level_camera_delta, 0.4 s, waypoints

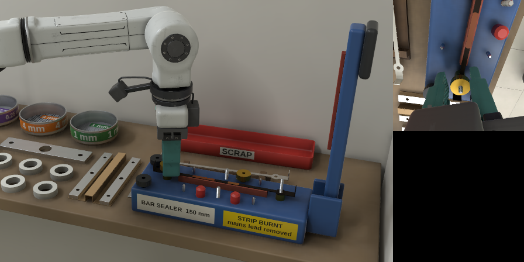R -31 538 875, 0 100 0, 9 0 -100, 30. Camera 618, 1 48 88, 100 -3 0

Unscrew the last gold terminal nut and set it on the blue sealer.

R498501494500609500500
